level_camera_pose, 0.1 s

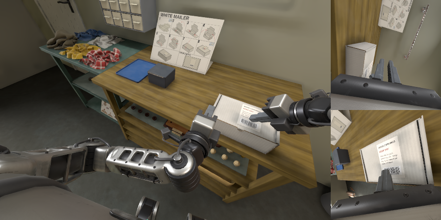R 308 345 272, -24 82 53, 75 50 -43, 0. L 139 298 261, 50 10 86, 5 -99 9, 12. Base. Head 17 48. Camera 453, 0 74 67, 100 0 0
R577586318476582553575550457000 L535574315550510586505401509012 B500500500 E500500

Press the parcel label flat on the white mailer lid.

hold
